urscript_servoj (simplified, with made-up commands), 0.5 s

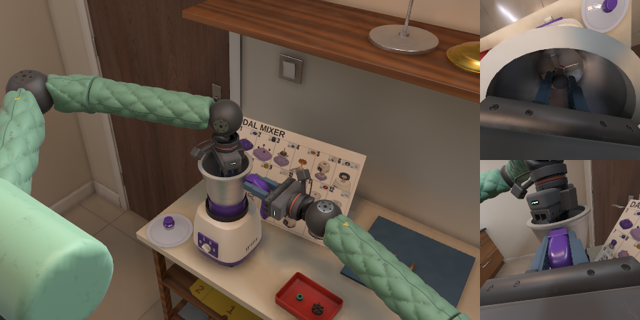R joints 77 40 -84 112 -15 19 -85, 696 112 289, -1 100 0, 100 1 0, 29. L joints 107 50 -102 115 100 -86 -148, 696 202 243, 0 0 -100, 53 85 0, 25. Torso joints 693. Base. Camera -12 -413 1039, 62 50 -61, 63 -78 0
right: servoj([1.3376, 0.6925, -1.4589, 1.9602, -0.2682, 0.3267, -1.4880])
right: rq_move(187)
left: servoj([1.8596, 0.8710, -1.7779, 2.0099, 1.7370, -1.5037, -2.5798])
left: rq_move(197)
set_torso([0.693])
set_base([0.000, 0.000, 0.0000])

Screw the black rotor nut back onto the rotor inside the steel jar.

right: servoj([1.3338, 0.6924, -1.4532, 1.9613, -0.2669, 0.3277, -1.4909])
right: rq_move(254)
left: servoj([1.8569, 0.8730, -1.7750, 2.0134, 1.7360, -1.5038, -2.5934])
left: rq_move(255)
set_base([0.000, 0.000, 0.0002])
